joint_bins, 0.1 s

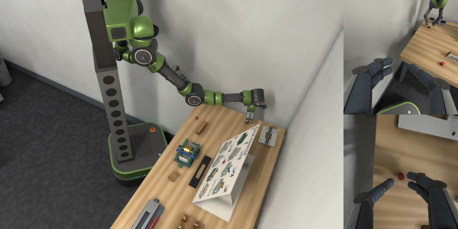R joints 19 38 61 33 -93 101, 671 -384 38, -6 -11 -99, -45 -88 12, 28, tips 0 -23 146, 12 21 147, -12 22 147. L joints -50 -27 135 19 -46 94, 359 -60 117, 77 -27 -57, -33 -94 0, 34, tips 0 26 145, 12 -25 147, -12 -25 147. Torso joints 567. Base. Camera -84 -1281 1229, 19 65 -74, 96 -27 1

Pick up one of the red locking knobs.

128 128 125 128 130 127 45 128 131 128 128 124 128 128 124 128 128 128 128 128 128 128 69 128 128 128 128 128 128 128 128 128 128 128 128 128
